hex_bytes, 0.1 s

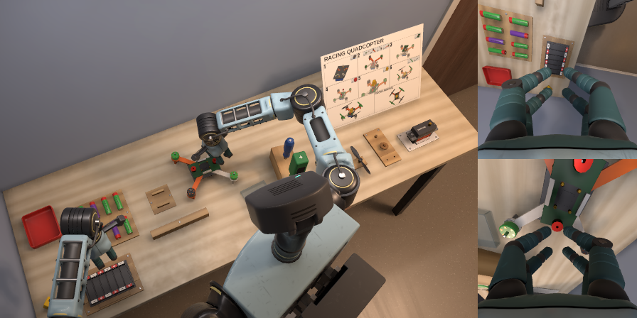R -28 1401 781, 13 98 12, -69 0 72, 16, tips 19 -16 131, 19 16 131, -19 16 131, -19 -16 131. L -325 1206 371, 0 100 0, 59 0 -81, 16, tips 19 16 131, 19 -16 131, -19 -16 131, -19 16 131. Base. Camera 1477, 3 88 48, 100 -3 0

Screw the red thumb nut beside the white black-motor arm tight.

801802808800800800E6480083C8008007BF8018007C980080082A7FF800800800800800800DA0800800800800800800800800800800800800800800800
